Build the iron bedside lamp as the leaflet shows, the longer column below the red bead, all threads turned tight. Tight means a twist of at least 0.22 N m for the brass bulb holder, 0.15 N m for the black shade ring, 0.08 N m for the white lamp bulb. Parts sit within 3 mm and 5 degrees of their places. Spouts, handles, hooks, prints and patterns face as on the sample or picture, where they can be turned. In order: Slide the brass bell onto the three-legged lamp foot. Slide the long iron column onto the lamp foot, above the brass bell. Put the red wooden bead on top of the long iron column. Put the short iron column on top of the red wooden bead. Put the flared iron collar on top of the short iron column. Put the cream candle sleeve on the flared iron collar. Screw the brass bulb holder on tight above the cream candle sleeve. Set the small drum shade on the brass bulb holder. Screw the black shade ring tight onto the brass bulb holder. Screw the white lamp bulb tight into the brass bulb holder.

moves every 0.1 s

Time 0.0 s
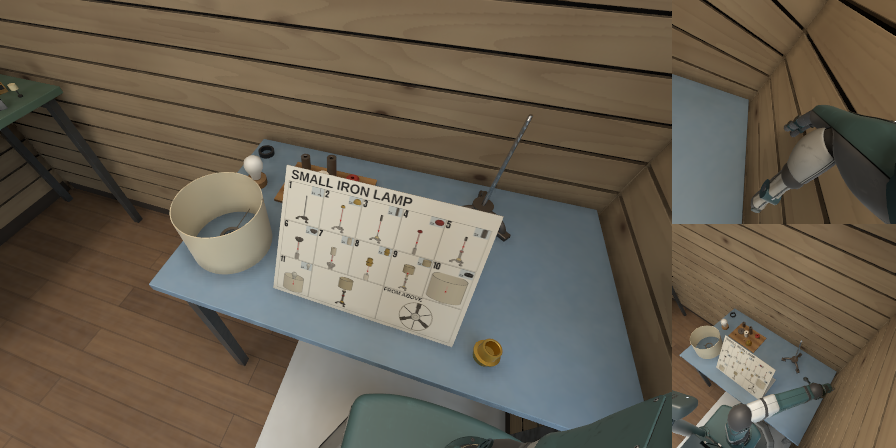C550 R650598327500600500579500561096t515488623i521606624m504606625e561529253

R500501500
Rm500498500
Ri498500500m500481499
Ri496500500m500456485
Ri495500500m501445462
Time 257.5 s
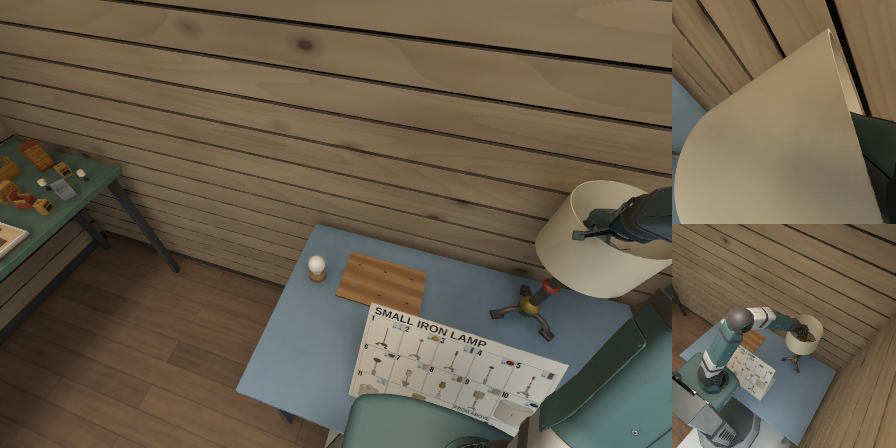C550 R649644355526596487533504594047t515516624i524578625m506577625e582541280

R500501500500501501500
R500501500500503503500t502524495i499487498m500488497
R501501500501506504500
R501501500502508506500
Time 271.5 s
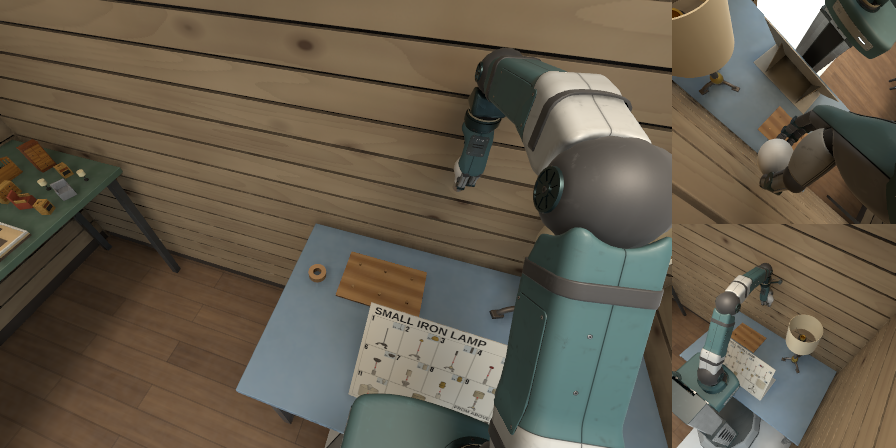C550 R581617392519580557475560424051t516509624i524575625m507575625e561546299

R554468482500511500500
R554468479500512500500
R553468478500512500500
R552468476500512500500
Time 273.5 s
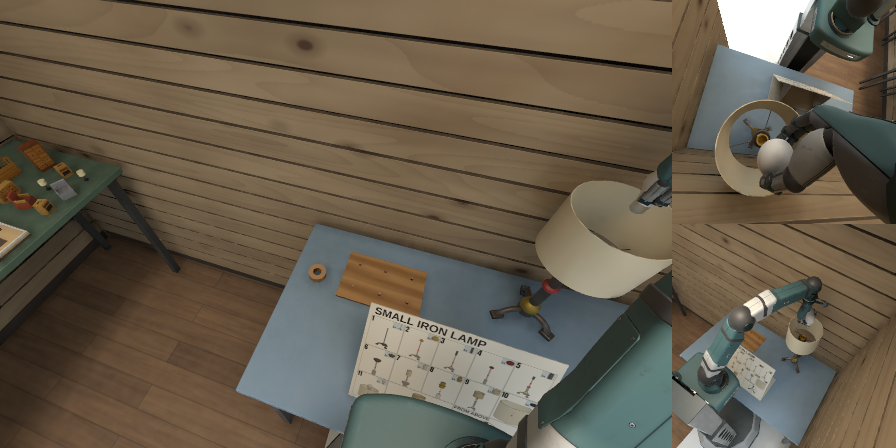C550 R648594353545580539440560447051t516509624i524575625m507575625e583542282

R500507500
R500510500
R500511500
R499511499
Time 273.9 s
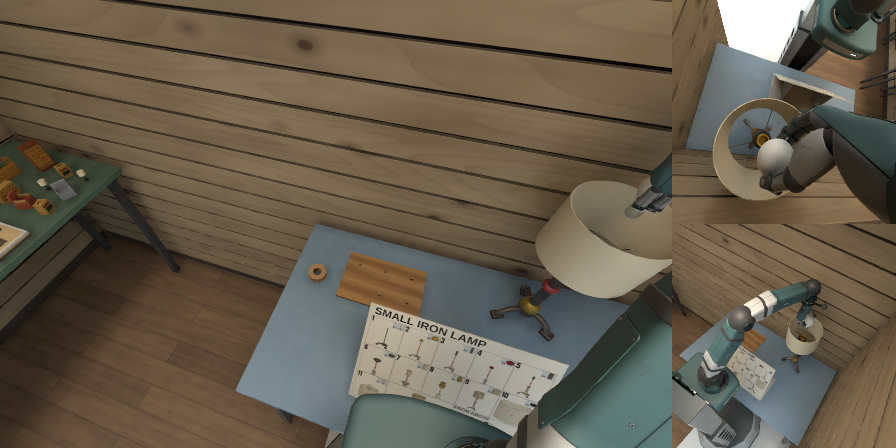C550 R648598353545580539440560447051t516509624i524575625m507575625e582542282

R500511499
R500511500
R500511500
R500511500
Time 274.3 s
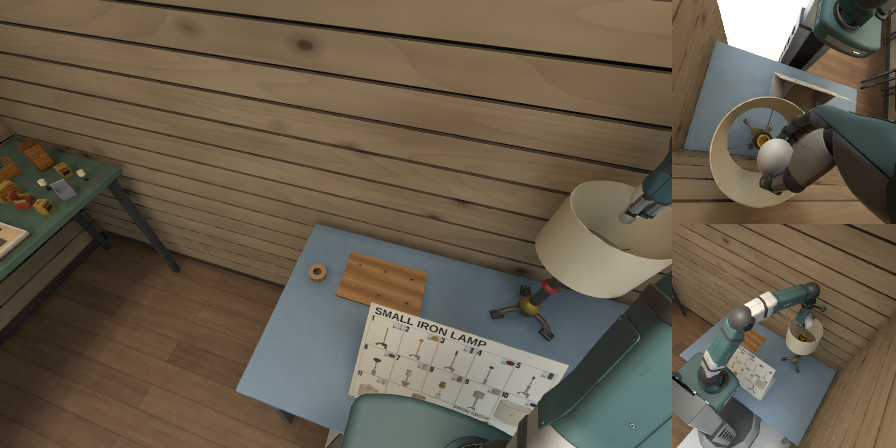C550 R648602353545580539440560447051t516509624i524575625m507575625e582542282

R500511500
R500511500
R500511500t499508500i500497500
R499511499
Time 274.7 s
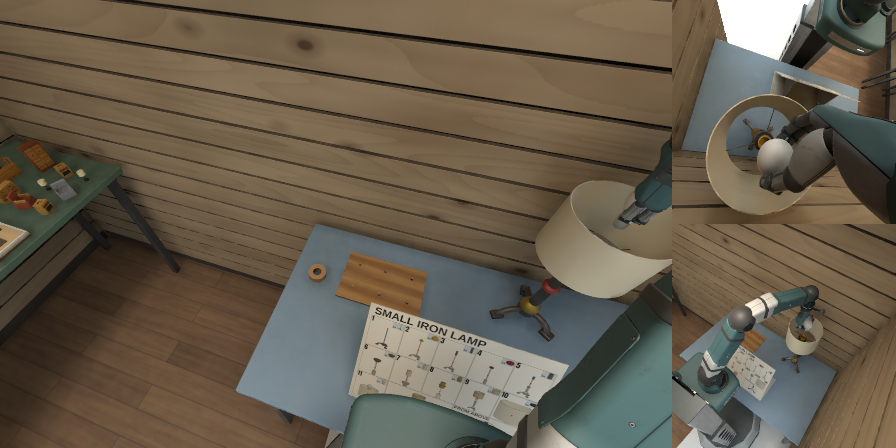C550 R648607353545580539440560447051t515509625i524575626m507575625e583542282

R499511499
R500511500
R500511500
R500511500
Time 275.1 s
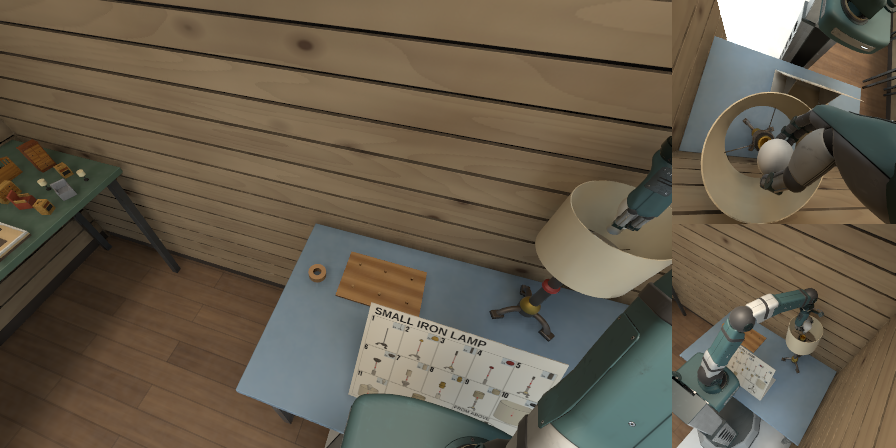C550 R648611353545580539440560447051t515509625i524575626m507575625e583542283

R500511500499500501500
R500511500
R500511500500500500500
R500511499
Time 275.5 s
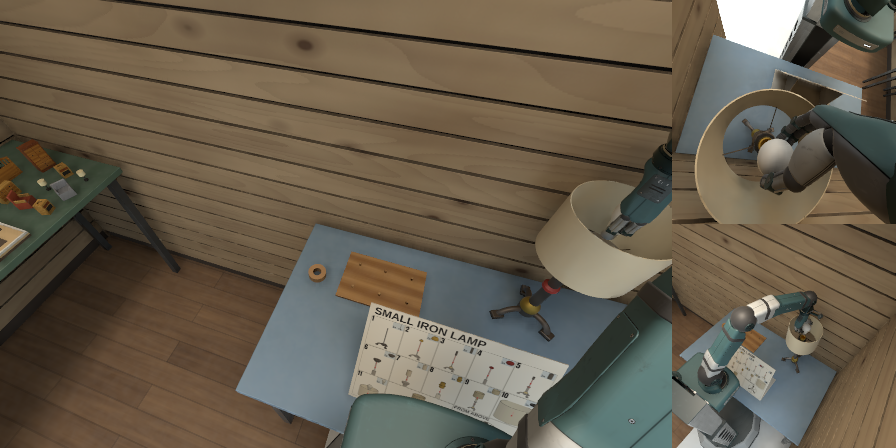C550 R648615353544581539439559447051t515509625i524575626m507575625e583543283

R500511499
R500511500
R500511500
R499511500t501508500
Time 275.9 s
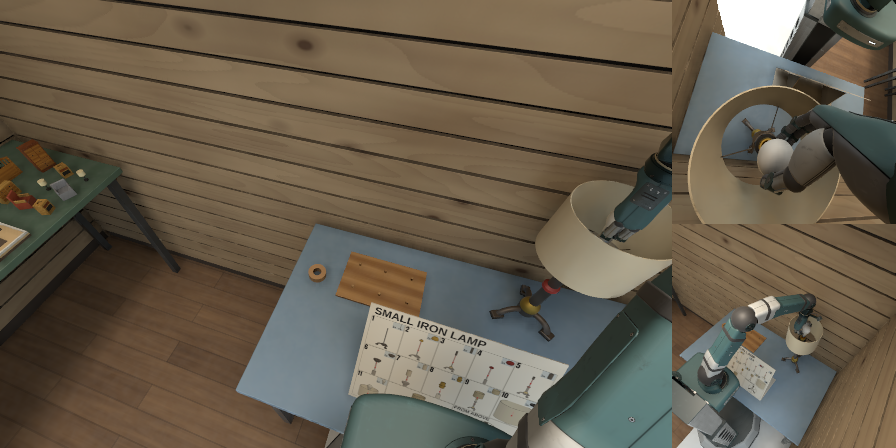C550 R648620353544581539439559447051t515509625i524575626m507575625e584543284

R500510500
R500509500
R500510499
R500509499
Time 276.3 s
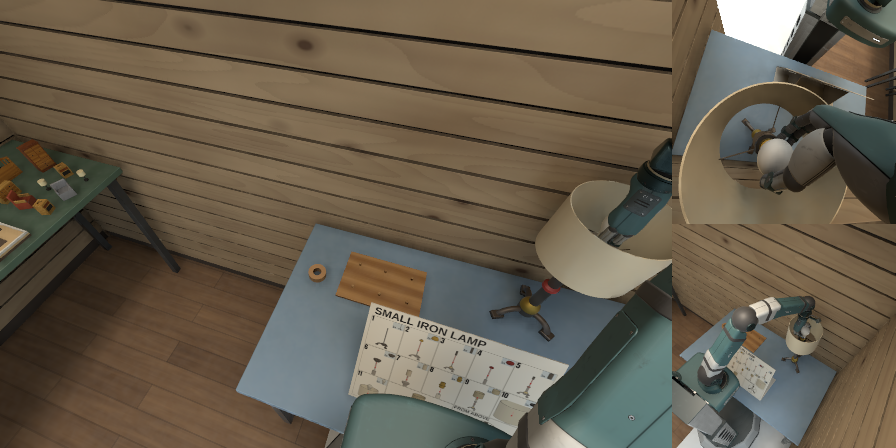C550 R648624353544581539439559447051t515509625i524576626m507575625e584544285

R500509500
R500508500
R500506500
R500503500
